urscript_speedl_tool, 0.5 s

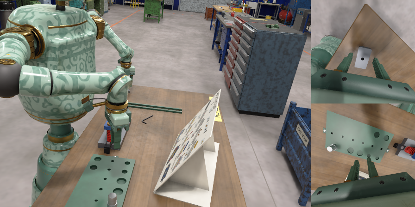R -89 499 759, 0 100 0, -41 0 91, 23. L -140 627 1623, 1 100 -2, 95 0 32, 60. Base. Camera 663, 4 42 91, 100 -9 0

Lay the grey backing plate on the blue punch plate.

speedl(in_tool([0.000, 0.000, 0.000, 0.00, 0.00, 0.00]), a=5) # right
rq_move(201) # right
speedl(in_tool([-0.021, 0.002, 0.045, -0.01, 0.02, 0.00]), a=5) # left
rq_move(117) # left
set_base([0.000, 0.000, 0.000])
